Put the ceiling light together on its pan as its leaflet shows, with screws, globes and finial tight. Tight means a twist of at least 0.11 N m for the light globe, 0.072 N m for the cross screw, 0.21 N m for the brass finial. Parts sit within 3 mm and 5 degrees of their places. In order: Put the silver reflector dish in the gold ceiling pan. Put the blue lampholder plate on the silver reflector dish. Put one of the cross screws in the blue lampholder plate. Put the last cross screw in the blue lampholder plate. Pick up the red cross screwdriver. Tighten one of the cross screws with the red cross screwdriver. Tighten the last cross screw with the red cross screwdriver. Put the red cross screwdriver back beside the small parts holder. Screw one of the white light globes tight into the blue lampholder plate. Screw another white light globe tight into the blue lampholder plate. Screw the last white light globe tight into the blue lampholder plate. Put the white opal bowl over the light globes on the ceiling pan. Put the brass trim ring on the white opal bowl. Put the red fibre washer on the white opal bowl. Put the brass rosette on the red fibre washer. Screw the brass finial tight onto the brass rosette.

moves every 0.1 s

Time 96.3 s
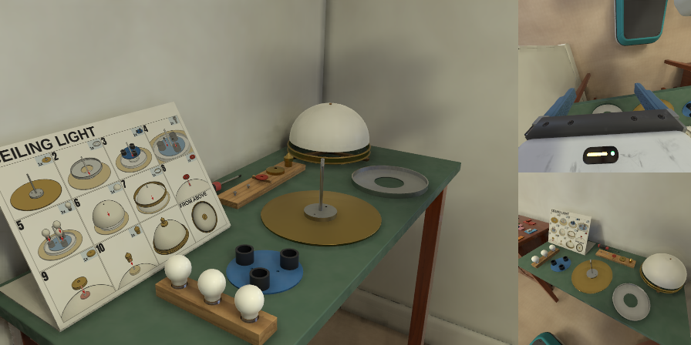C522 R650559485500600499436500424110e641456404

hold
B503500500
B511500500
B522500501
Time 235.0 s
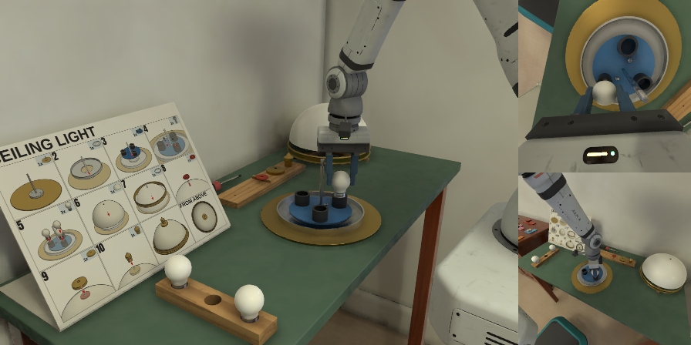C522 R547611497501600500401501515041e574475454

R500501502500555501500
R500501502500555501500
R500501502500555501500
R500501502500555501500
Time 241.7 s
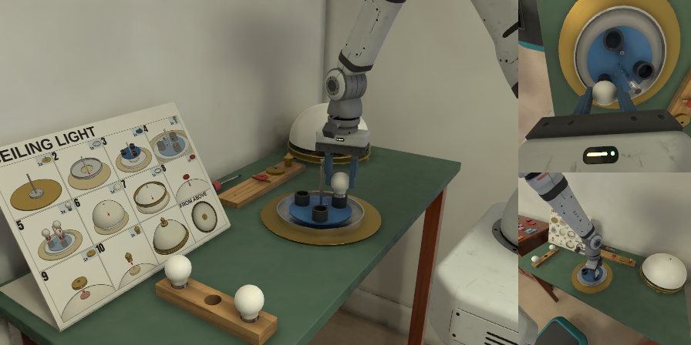C522 R547612497501600500408501538042e574475455

R500500501500557501500
R500500501501557501500
R500500501501557501500
R500500501501556501500
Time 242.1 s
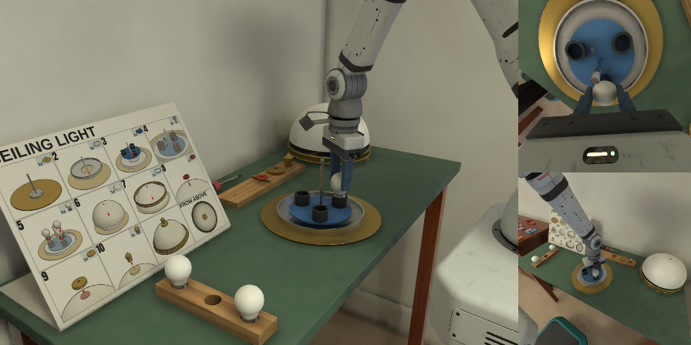C522 R547612498500600499477501597042e574475455

R500500501501556500500
R501500501500557500500
R501500501500553500514
R500500500501533500506
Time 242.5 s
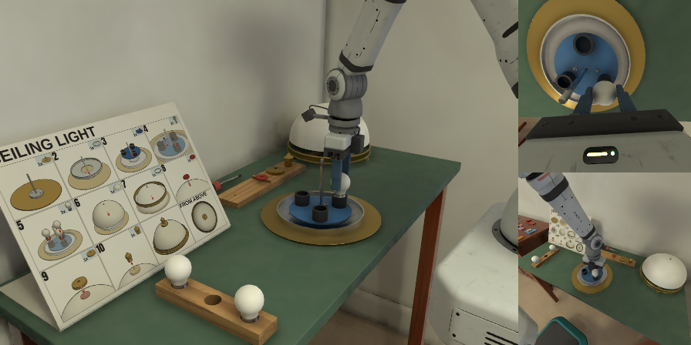C522 R547612498500600500552500585042e574475455

R500500500501512500500
hold
R501500500500496500500
R501500500500476500496
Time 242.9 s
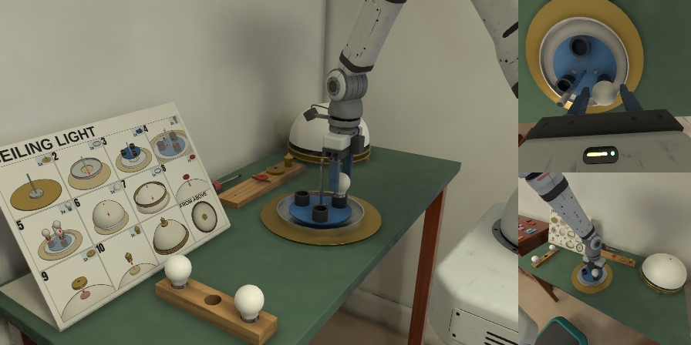C522 R547612498500600500555500584056e574475455

R500499500500455500500
R500499500500445500497
R500500500500444500500
R500500500500444499500
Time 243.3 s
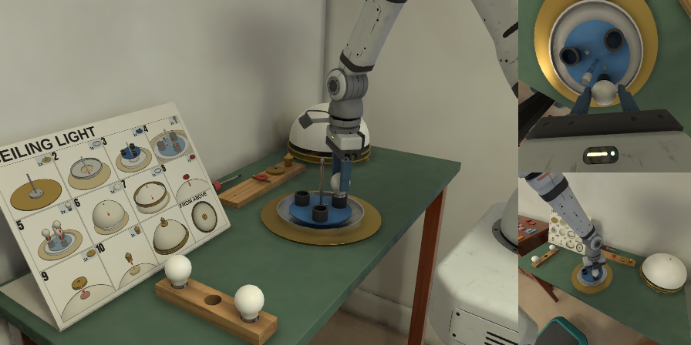C522 R547612498500600500484500599049e574475455

R500500500500443499500
R500500500500443500500
R500500500500444500500
R500500500500444500500
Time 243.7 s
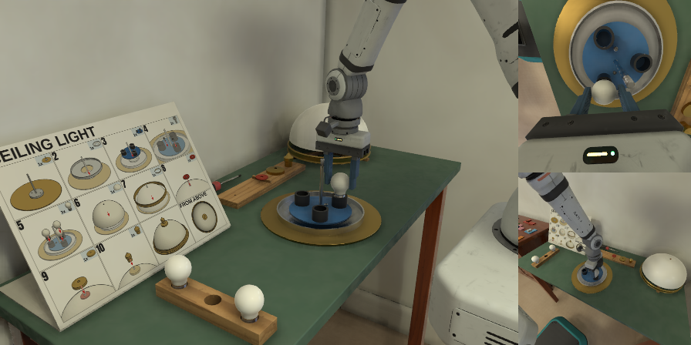C522 R547612498500600500410500544049e574475455

R500500499500443500500
R500500500500443500500
R500499500501444500500
R500499500501444500500
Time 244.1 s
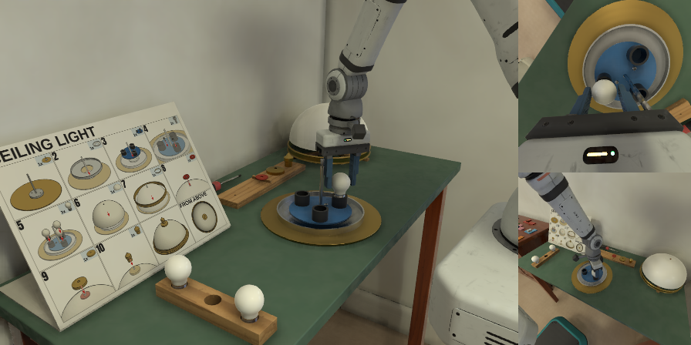C522 R547612498500600500407500463049e574475455

R500500500500444500500
R500500500500443499500
R501500500500443499500
R500500499500444500500
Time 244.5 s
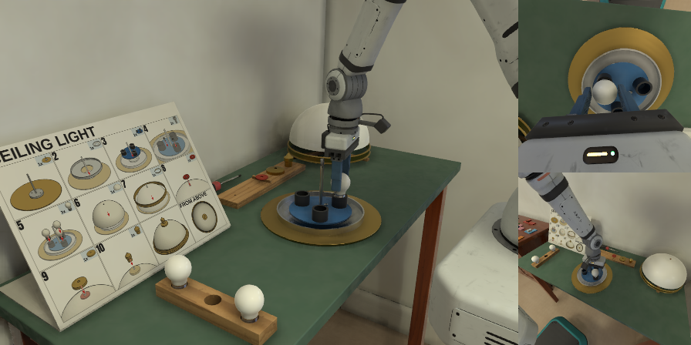C522 R547612498500600500457500410049e574475455

R500500500500444500500
R500500500501443500500
R500499500501443500500
R500499500500444500500
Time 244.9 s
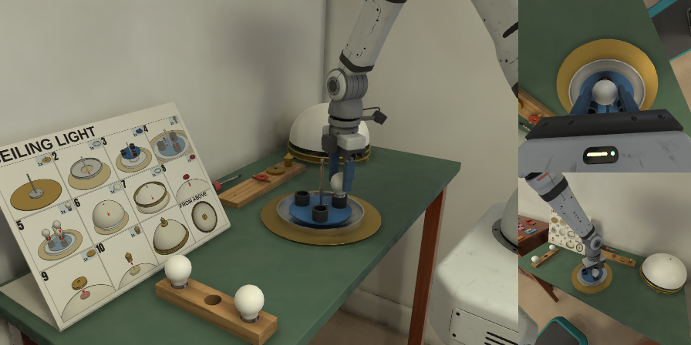C522 R547612498500600500548500412049e574475455

R500500500500444499500
R500500500500444500500
R500500500500443500500
R501500500501443500500
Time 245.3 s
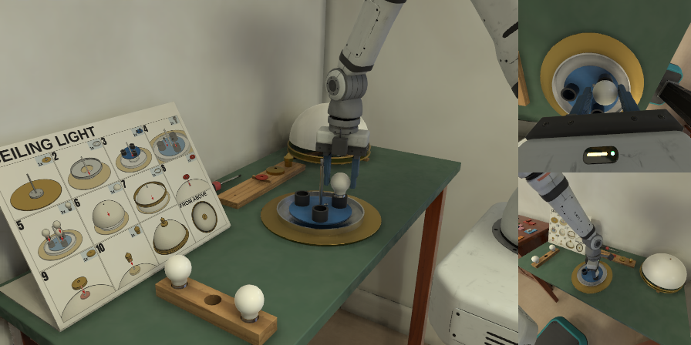C522 R547612498500600500598500478049e574475455

R500500500501447500496
R500499500500467500500
R500499500500488500496
hold
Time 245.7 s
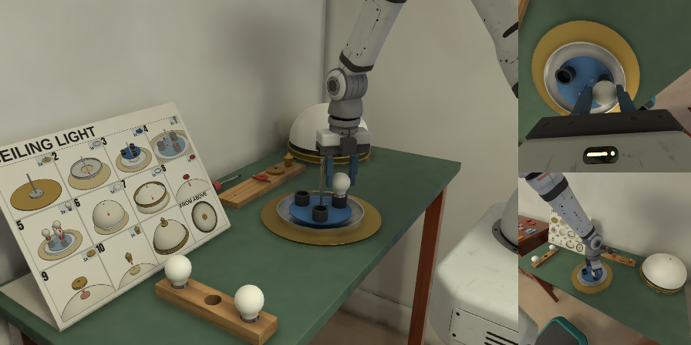C522 R547612498500600500598500518043e574475455

R500500500500501500496
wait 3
R500500500500500500496
hold
hold
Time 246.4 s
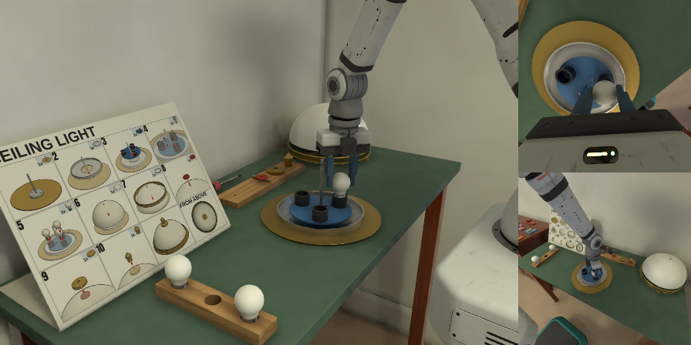C522 R547612498500600500598500517041e574475455

R500500500500523500500
R500500500500547500500
R500500500500556500500
R500500500500556500500
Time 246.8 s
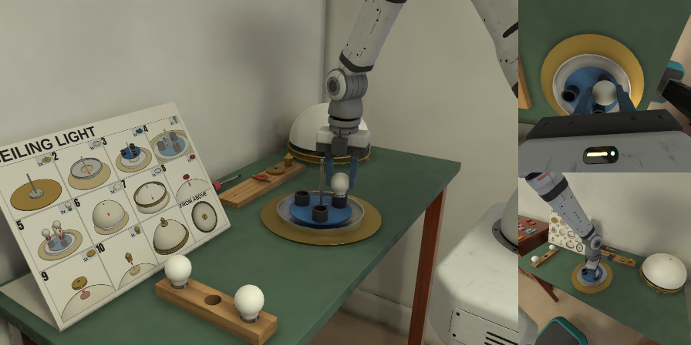C522 R547612498500600500593500463041e574475455

R499500500500556501500
R499500500500556501500
R499500500500557501500
R499500500500557501500
